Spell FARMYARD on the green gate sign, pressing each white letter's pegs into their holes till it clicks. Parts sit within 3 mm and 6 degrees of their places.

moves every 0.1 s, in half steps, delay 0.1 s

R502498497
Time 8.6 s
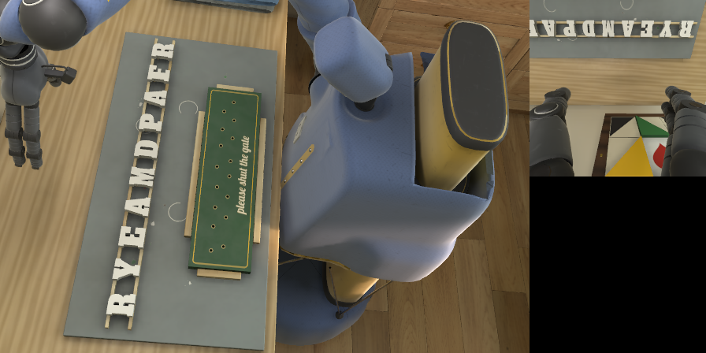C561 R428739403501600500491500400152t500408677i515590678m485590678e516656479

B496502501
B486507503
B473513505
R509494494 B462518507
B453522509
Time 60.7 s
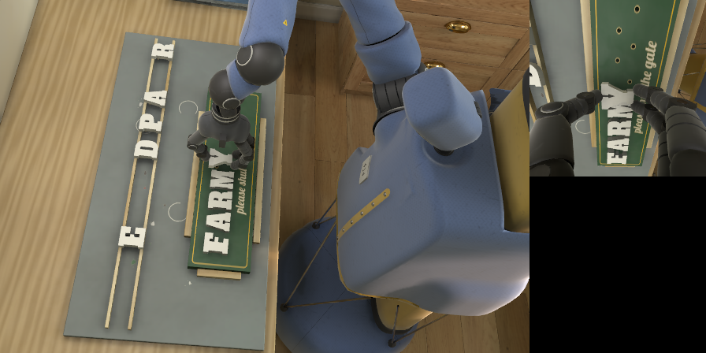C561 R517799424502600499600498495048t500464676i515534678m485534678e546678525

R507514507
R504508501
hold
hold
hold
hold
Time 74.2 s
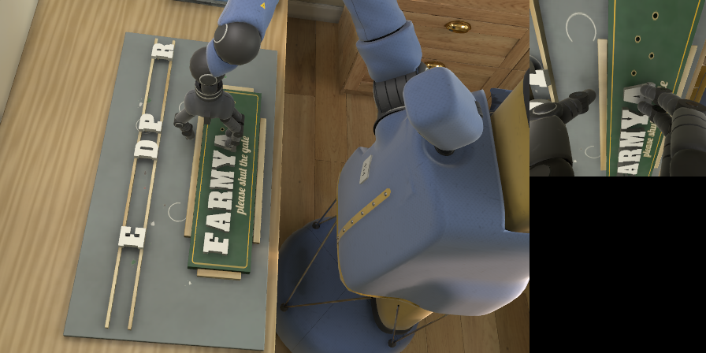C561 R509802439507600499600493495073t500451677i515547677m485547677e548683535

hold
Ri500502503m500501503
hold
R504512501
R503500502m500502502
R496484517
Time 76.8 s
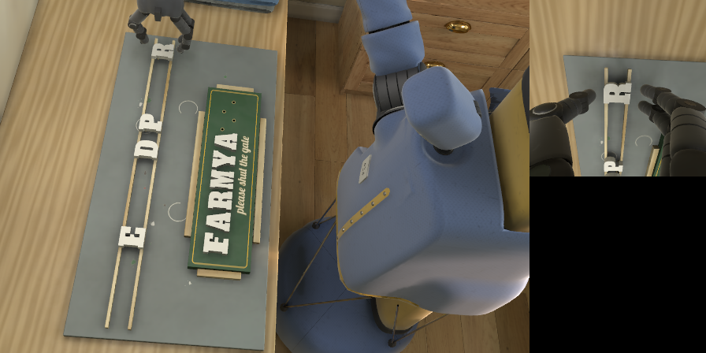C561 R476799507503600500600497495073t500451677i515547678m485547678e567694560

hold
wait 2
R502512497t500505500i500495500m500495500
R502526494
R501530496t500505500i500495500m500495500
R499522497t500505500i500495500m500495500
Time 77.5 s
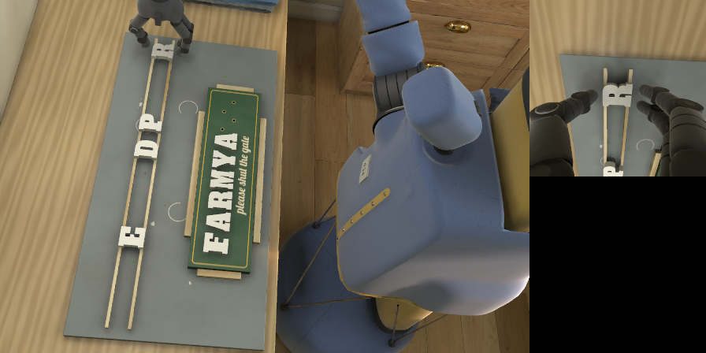C561 R475804506503600500600497495064t500456677i515543678m485543678e565696561

R501514498t500505500i500495500m500495500
R502506497t500505500i500495500m500495500
Rt500505500i500495500m500495500
R501498498t500505500i500495500m500495500
Rt500505500i500495500m500495500
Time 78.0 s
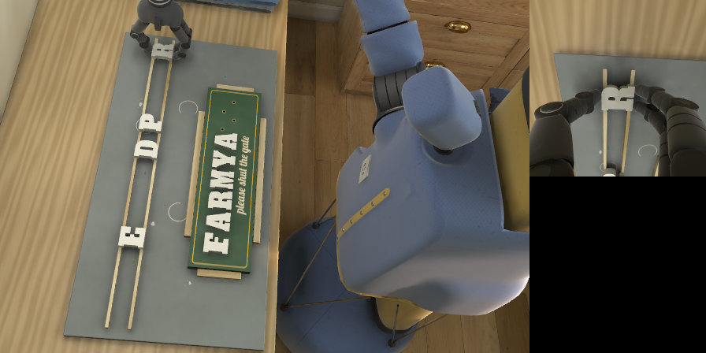C561 R475807506503600500600497495051t500463677i515536678m485536678e564697562

Rt500502500i500499500m500499500
Rt500505498i500496499m500497499
Rt500509497i500493498m500494498
R503496499t500510497i500492498m500492498
R504486498t500510498
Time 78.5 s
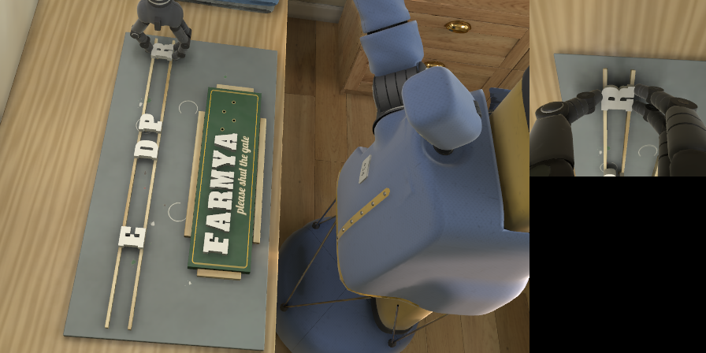C561 R475806506503600500600497495048t500464676i515535678m485535678e564697562

R503474495i500492498
R513462484e508482491
R523456472e514476490
R541458453
R554470437
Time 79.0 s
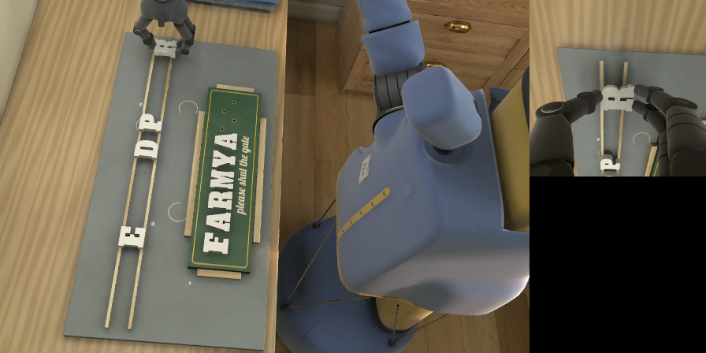C561 R480798500502600500600498495048t500464676i515535678m485535678e568692560

R562484428
R565494423e504492493
R566498422e501490491
R566498422e499490490
R566498422e497492491
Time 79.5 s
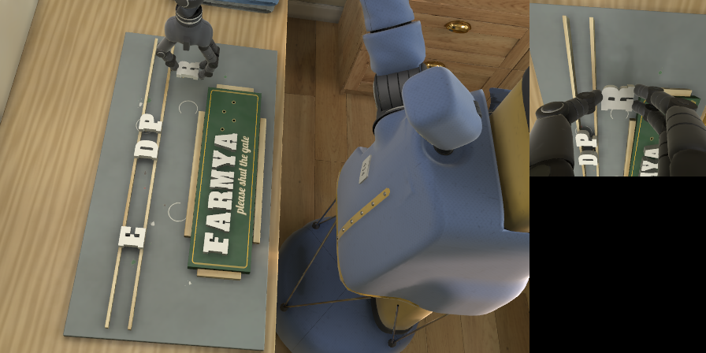C561 R497796480502600501600498495048t500464676i515535678m485535678e569688557

R566498422e495492489
R568498423e493490486
R566500422e491488482
R562504428e488490482
R555508436e484494485
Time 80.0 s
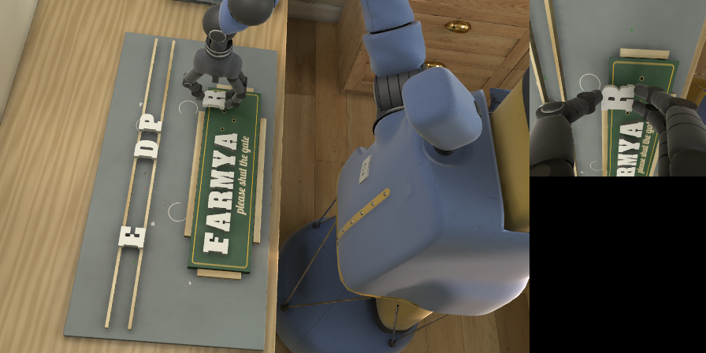C561 R514797460502600501600498495048t500464676i515535678m485535678e567683551

R542514451e482502491
R525518469e485508497
R513516484e488512504
R506510494e493510507
R502504497e497508508
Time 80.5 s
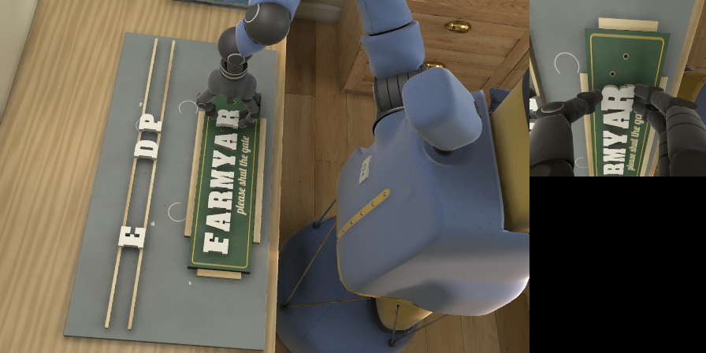C561 R520801453503600501600497495048t500464676i515535678m485535678e563683548

R502500497498500499500e500508507
hold
hold
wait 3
R502502497
R501506496500498500500
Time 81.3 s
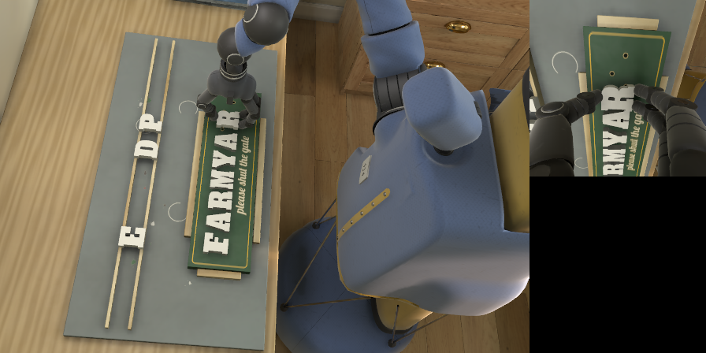C561 R520801453503600500600497495048t500464676i515535678m485535678e563684548

R501506496
R501504498
R503506499
R501508498
hold
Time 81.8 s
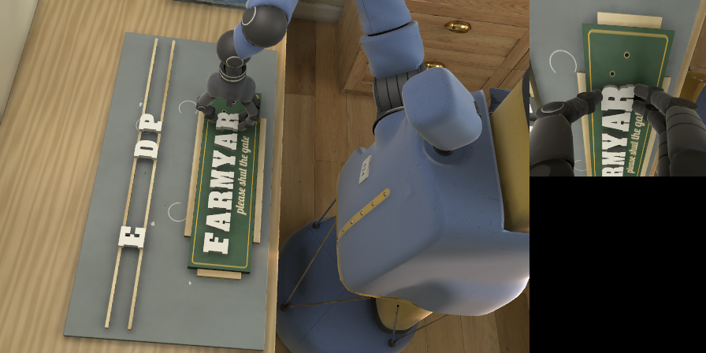C561 R520804452503600500600497496048t500464676i515535678m485535678e561685548

hold
hold
R502500497t500505499i500496499m500496499
Rt500501500i500499500m500499500
R501502498t500498500i500501500m500502500
Rt500497500i500503500m500503500
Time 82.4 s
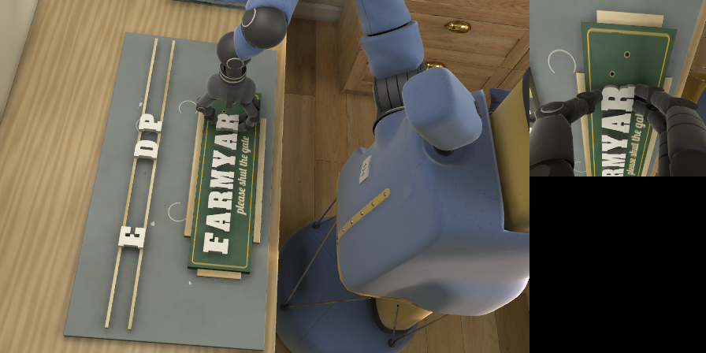C561 R520804452503600500600497496050t500464676i515537678m485537678e561685548

Rt500495500i500503500m500504500
R503498499t500490501i500508500m500507500
R503488499t500485501i500509500m500508500
R499476497t500486500i500507500
R481472497t500494500
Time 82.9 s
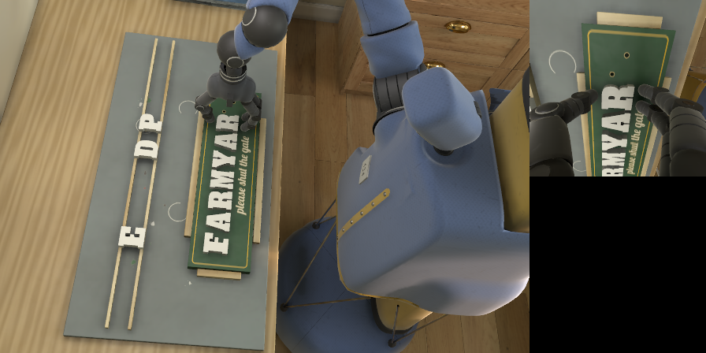C561 R519801452503600500600497496074t500449676i515546678m485546678e562684548

R463476497t500501500m500502500e496492488
R453488498502502501500e488494485
R453496498e480502487
R465506498e480508494
R482512498500500500500e485508497
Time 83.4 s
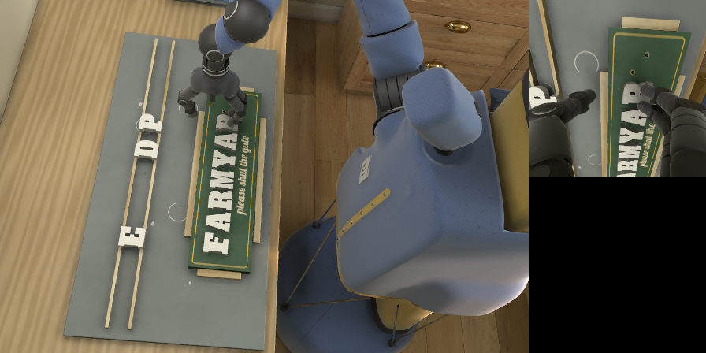C561 R508800452503600500600497495073t500451677i515547678m485547678e559683544

R497516498
R501518498
R502522497
R501524498
R501524498
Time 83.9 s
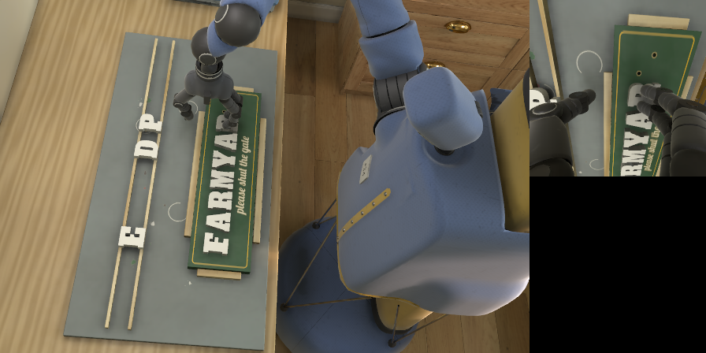C561 R508802452506600500600494495072t500451677i515547676m485545677e556684543

Ri500500503m500503501
Ri500500504
Rm500504501
Ri500500504
Ri500500504m500505501
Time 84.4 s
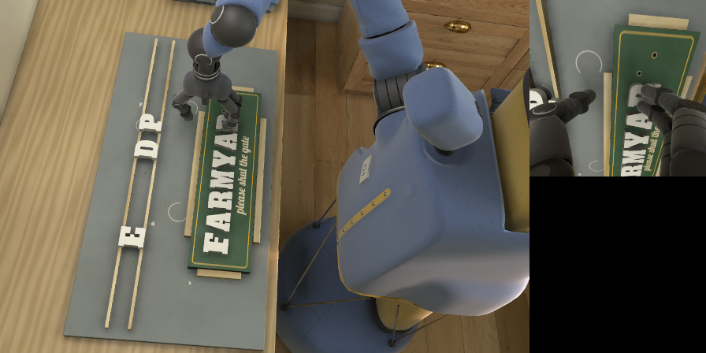C561 R508802452507600501600493495073t500451677i515547676m485545678e555684542

R504518498i500500505
R504510498
R501498496m500505501
R487484487
R469470475m500501500e502488487
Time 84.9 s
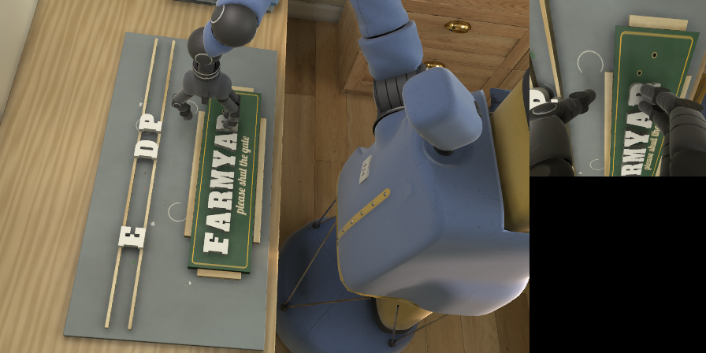C561 R506801451506600501600494495075t500451677i515548681m485550679e555683542

R444466461i500499499m500498499e484482463
R426474449i500499498e462486446
R416488442i500500498e445494437
R413496443m500499500e443500434
R418502446i500501499e445504437
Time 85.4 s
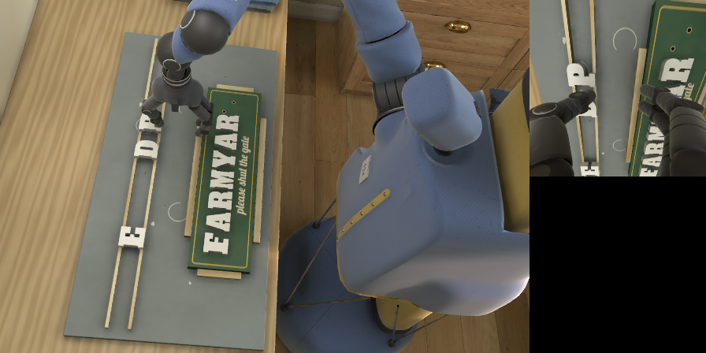C561 R483796437504600500600496495073t500451677i515547679m485547678e545680525

R428504450i500500499e451508444
R446508462e461510457
R463512476
R480512487
R493510493
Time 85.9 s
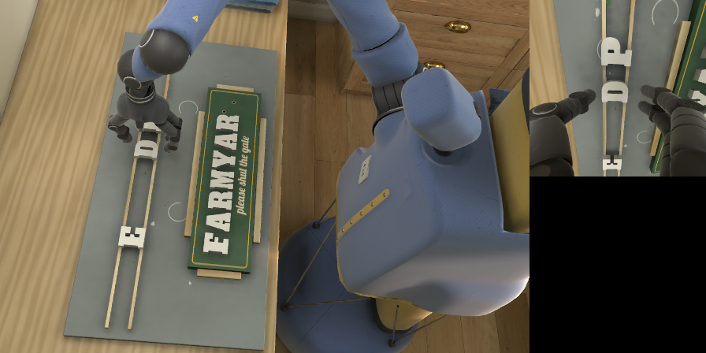C561 R472799430504600500600496495073t500451677i515547678m485547678e535681514

hold
hold
hold
hold
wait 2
R501512498t500505500i500495500m500495500
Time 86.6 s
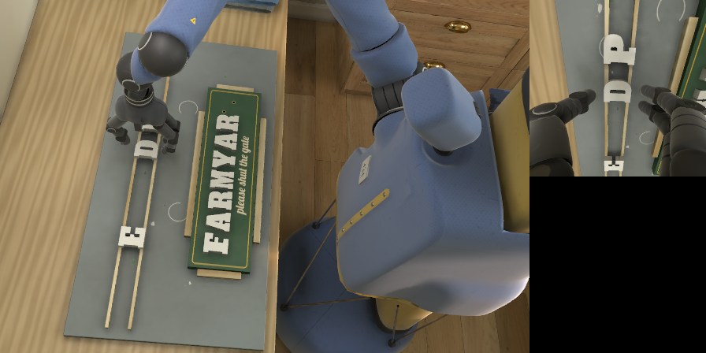C561 R472800430503600500600497495073t500451677i515547678m485547678e535682514

R501526498
R503530499t500505500i500495500m500495500
R503524499t500505500i500495500m500495500
R503514499t500505500i500495500m500495500
R501506498t500505500i500495500m500495500
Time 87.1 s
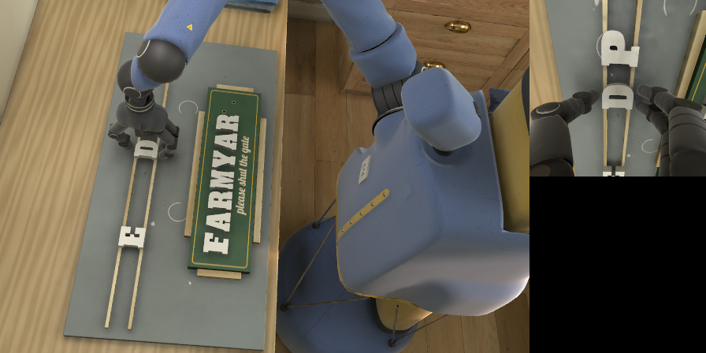C561 R472806430503600500600497495057t500459677i515539678m485539678e532685515

Rt500505500i500495500m500495500
Rt500505500i500495500m500495500
Rt500505500i500495500m500495500
Rt500505500i500495500m500495500
Rt500500499i500500499m500495500
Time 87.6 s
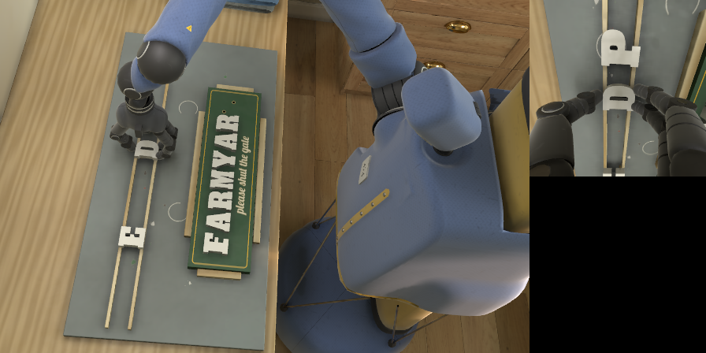C561 R472806430503600500600497495046t500465677i515534678m485533678e531686515

Rt500502499i500498499m500499499
Rt500507498i500495499m500497499
R503488499t500511498i500493499m500494498
R504476501t500511498i500492499m500493499
R516462508e523480508
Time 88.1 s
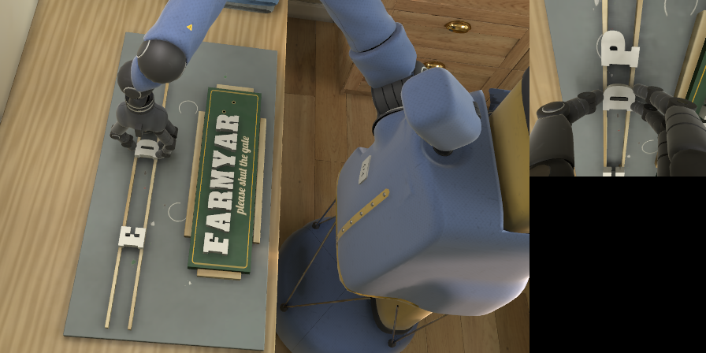C561 R472804431503600500600497495045t500466676i515534678m485533678e532685515

R533456519i500491498m500492498
R553460535
R566472549
R576486555e553498569
R581494559e556502571
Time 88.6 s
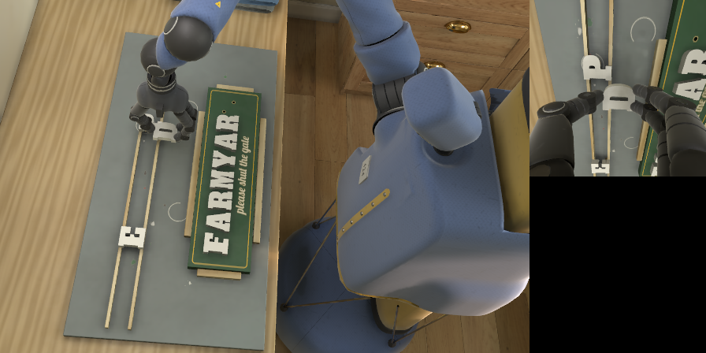C561 R487796441502600500600498495044t500466677i515533678m485532678e546680529

R583498560e558508572
R583498560e560512573
R581496559e562514572
R581498559e563518571
R576504555e558520565
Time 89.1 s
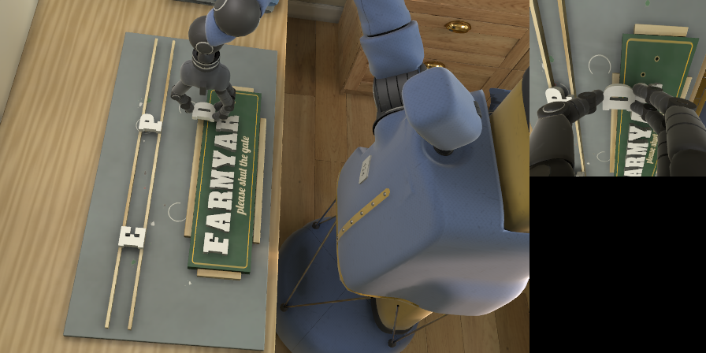C561 R511797459502600499600498495044t500466677i515533678m485532678e564683548

R567508547e551522558
R550514533
R532518521
R515514510
R506510502
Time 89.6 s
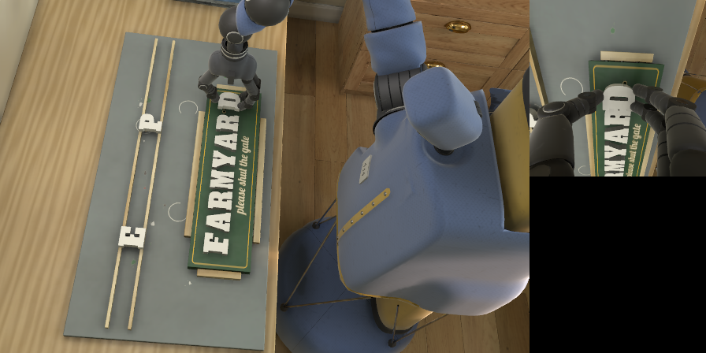C561 R520801466503600500600497495044t500466677i515533678m485532678e572688558

hold
hold
hold
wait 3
R501502496
R499506494500498500500
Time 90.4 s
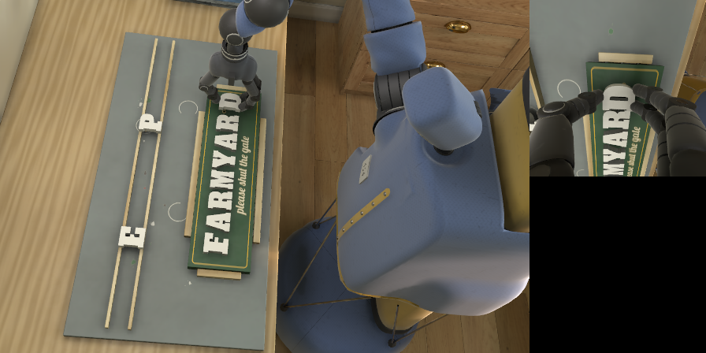C561 R520802466503600500600497495044t500466677i515533678m485532678e571688558

R499506497
R501504498
R501506498
R501506498
hold
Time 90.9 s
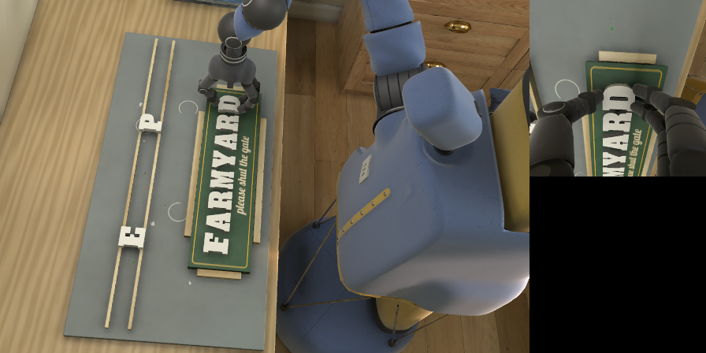C561 R520804465503600500600497496044t500466676i515533678m485532678e570689558

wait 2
R501500498t500505499i500496499m500497499
Rt500499500i500499500m500499500
R502502497t500498500i500501500m500501500
Rt500497500i500502500m500502500
Rt500496500i500504500m500504500
R501498498t500491501i500508500m500509500
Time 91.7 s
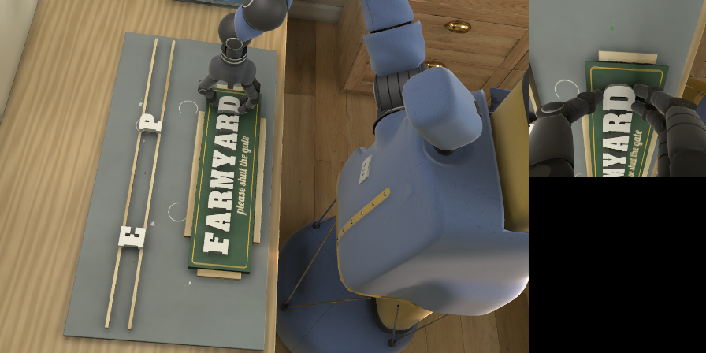C561 R520804465503600500600497496048t500465676i515536678m485535678e569689558

R501488498t500484501i500511500m500512500
R498478499t500484500
R485472497t500493500i500505500e508490496
R468476498t500500499e498488489
R458486498502502501500t500503500
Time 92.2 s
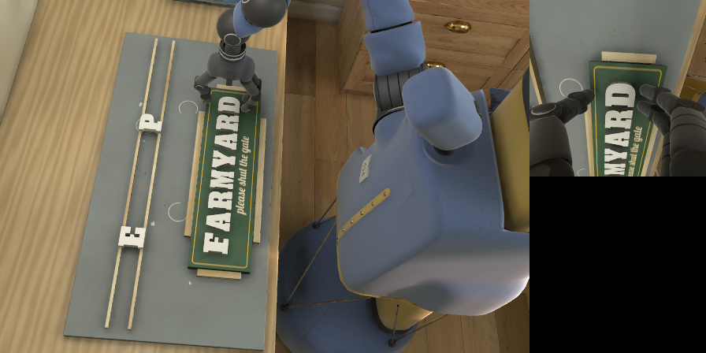C561 R518800465503600500600497496075t500449677i515547678m485546678e570687556

R457498500
R469506499
R486512500
R496516499
R499518497
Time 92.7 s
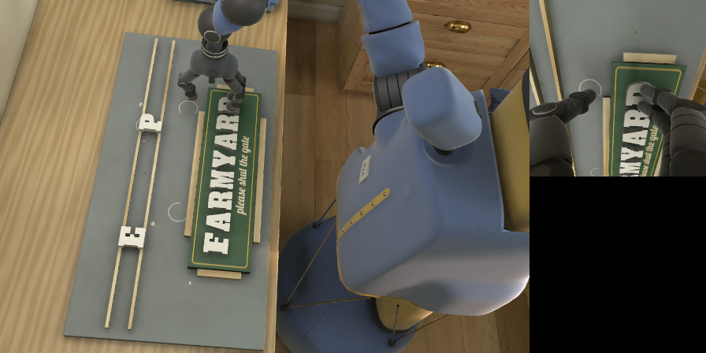C561 R509801466503600500600497495073t500451677i515547678m485547678e565688554

R501522498
R501526498
hold
Rm500500502
Ri500500502
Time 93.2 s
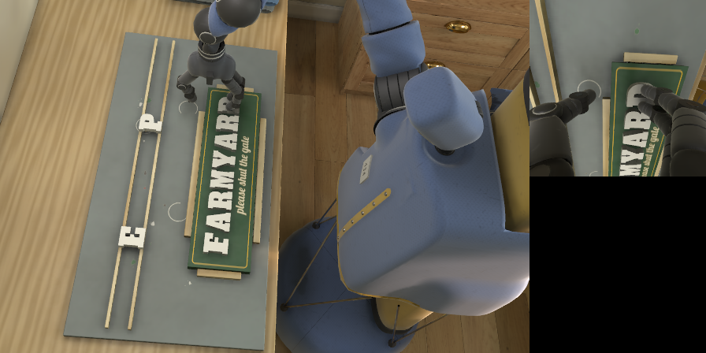C561 R509802466506600500600494496073t500451677i515547677m485547676e563688553

Rm500500503
Ri500500503
hold
Rt500496500i500504503m500505503
R504514498t500487500i500515502m500515502e511506512
R504500498t500487500i500518502m500519502e517500511
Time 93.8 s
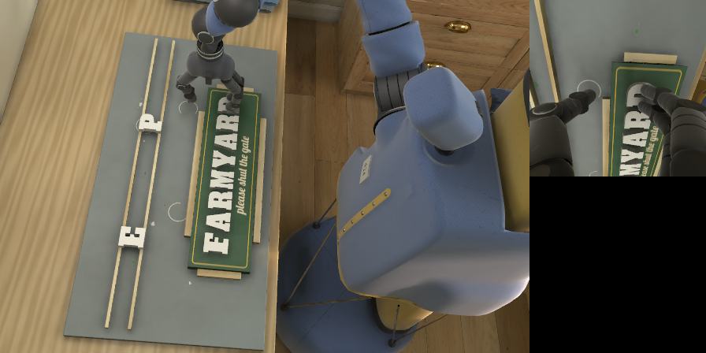C561 R509802466507600500600493496079t500447677i515548678m485548678e564688553

R507472497i500520501m500520501e527492510
R508440496i500514499m500516499e536480507
R506412492i500500499m500501499e541468496
R503402485i500495499m500495499e538462487
R502406482m500493499e532464480
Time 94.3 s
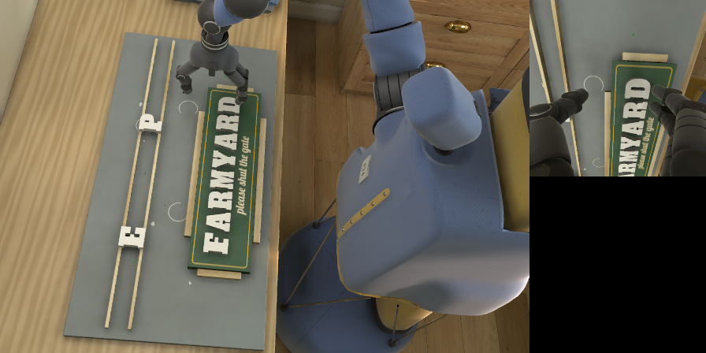C561 R509788465503600500600497495105t500438677i515565679m485566679e572681551

R502414482i500497499e526466479
R503432485e520472480
R502448487i500499500e513480484
R502470489e507490490
R502482494e502494497
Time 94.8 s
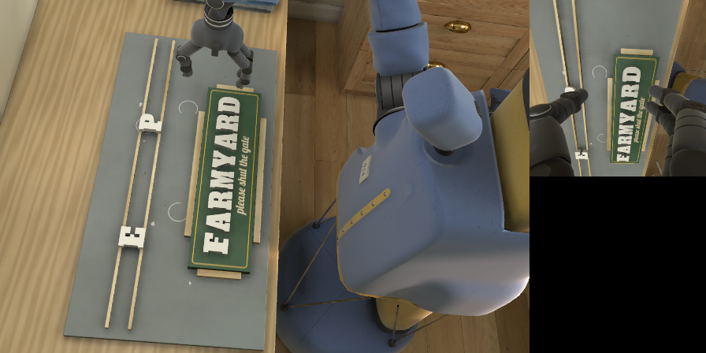C561 R509770461502600500600498495100t500438677i515561678m485561678e578674546

hold
hold
hold
hold
hold
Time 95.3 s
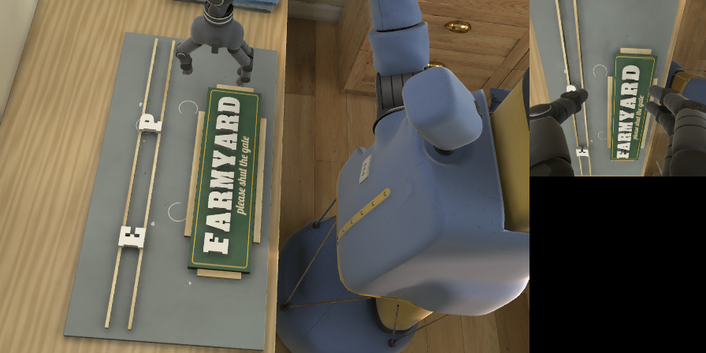C561 R509768461503600500600497495100t500438677i515561678m485561678e578673546

hold
hold
hold
hold
hold
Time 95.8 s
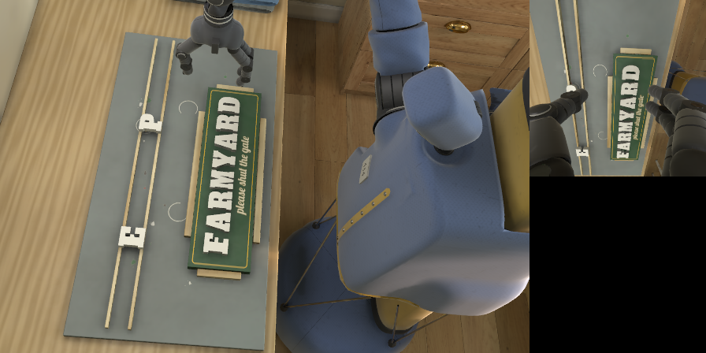C561 R509768461503600500600497495100t500438677i515561678m485561678e578673546

done
